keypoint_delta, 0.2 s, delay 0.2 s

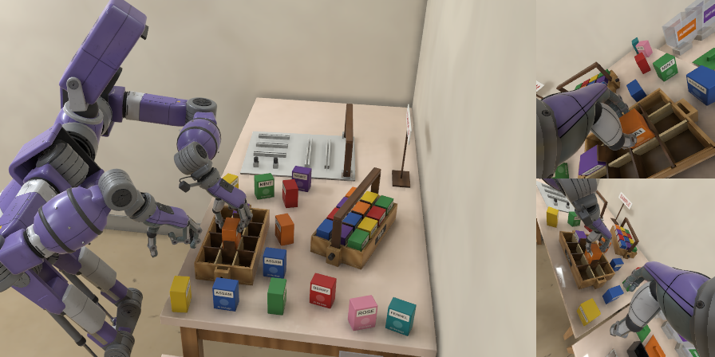R -220 842 1057, 0 100 0, 91 0 42, 75, tips 15 2 124, 24 91 125, 7 92 125, -10 41 66. L -100 950 1282, 0 100 0, -99 0 17, 34, tips 15 -20 124, 24 -69 126, 6 -69 125, -10 -43 56. Base. Camera 1064, 0 53 85, 100 0 0

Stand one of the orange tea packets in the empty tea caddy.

R500500500495500498504500502t500499500i500500500m500500500r500500500 L500511500514500498486500503t502481496i499510498m500510497r500500500 B500500500
